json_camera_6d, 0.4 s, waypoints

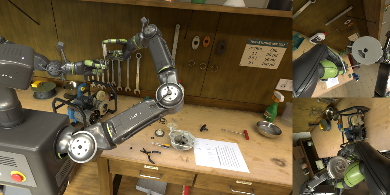R -179 -223 802, -99 1 -12, -11 43 90, 62, tips 12 7 124, 24 83 125, 6 84 126, -10 43 56, -22 41 51. L -189 -144 821, 93 17 -32, -36 31 -88, 0, tips 15 -42 126, 24 -50 126, 6 -47 125, -10 -42 57, -22 -41 52. Camera 770, 7 -86 -50
{"right": {"position": [-0.179, -0.223, 0.802], "rotation": [-0.062, -0.904, 0.423, -0.107, 0.428, 0.898], "gripper": 0.062, "thumb": [0.012, 0.007, 0.124], "index": [0.024, 0.083, 0.125], "middle": [0.006, 0.084, 0.126], "ring": [-0.010, 0.043, 0.056], "little": [-0.022, 0.041, 0.051]}, "left": {"position": [-0.189, -0.144, 0.821], "rotation": [0.049, -0.935, -0.351, -0.357, 0.312, -0.881], "gripper": 0.000, "thumb": [0.015, -0.042, 0.126], "index": [0.024, -0.050, 0.126], "middle": [0.006, -0.047, 0.125], "ring": [-0.010, -0.042, 0.057], "little": [-0.022, -0.041, 0.052]}}

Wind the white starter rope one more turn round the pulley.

{"right": {"position": [-0.179, -0.223, 0.802], "rotation": [-0.061, -0.901, 0.429, -0.104, 0.433, 0.895], "gripper": 0.046, "thumb": [0.015, 0.018, 0.124], "index": [0.023, 0.076, 0.125], "middle": [0.006, 0.076, 0.125], "ring": [-0.010, 0.043, 0.056], "little": [-0.022, 0.041, 0.051]}, "left": {"position": [-0.188, -0.140, 0.822], "rotation": [0.050, -0.938, -0.343, -0.356, 0.304, -0.884], "gripper": 0.000, "thumb": [0.016, -0.055, 0.122], "index": [0.022, -0.043, 0.124], "middle": [0.006, -0.045, 0.124], "ring": [-0.010, -0.041, 0.058], "little": [-0.021, -0.041, 0.052]}}
